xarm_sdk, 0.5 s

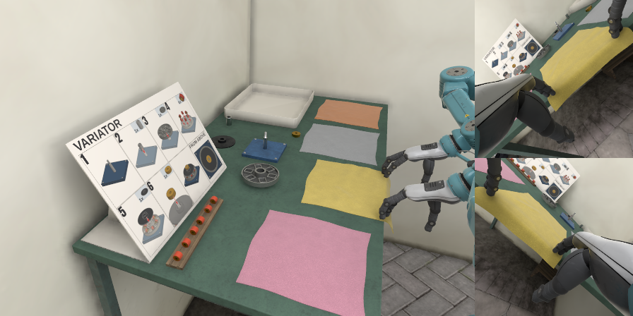R 477 -103 4, 20 0 -98, 98 3 20, 91, tips 16 -4 125, 21 98 125, 4 106 125. L 470 100 9, 12 1 -99, -99 -3 -12, 88, tips 15 2 125, 21 -96 126, 4 -106 125. Base. Camera 598 860 565, 35 -79 -50, -92 -40 0
right.set_servo_cartesian([477.0, -103.0, 3.9, 168.6, 0.1, 91.5])
right.set_gripper_position(808)
right.move_thumb(15.5, -4.2, 124.5)
right.move_index(21.0, 98.3, 125.2)
right.move_middle(4.1, 105.7, 125.3)
left.set_servo_cartesian([469.6, 100.3, 9.1, -173.3, 0.1, -88.1])
left.set_gripper_position(775)
left.move_thumb(15.2, 1.6, 124.8)
left.move_index(21.3, -96.1, 126.0)
left.move_middle(4.2, -105.7, 125.2)
base.move(0.0, 0.0, 0.0)

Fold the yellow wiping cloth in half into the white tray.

right.set_servo_cartesian([483.4, -103.4, 3.7, 154.2, 0.1, 91.5])
right.set_gripper_position(687)
right.move_thumb(15.5, 1.0, 124.3)
right.move_index(21.0, 92.3, 125.0)
right.move_middle(4.1, 96.0, 125.6)
left.set_servo_cartesian([476.8, 99.4, 6.7, -156.6, 0.1, -88.1])
left.set_gripper_position(689)
left.move_thumb(15.3, -2.6, 124.5)
left.move_index(21.2, -94.0, 125.5)
left.move_middle(3.3, -100.3, 125.4)
base.move(0.1, 0.0, 0.0)
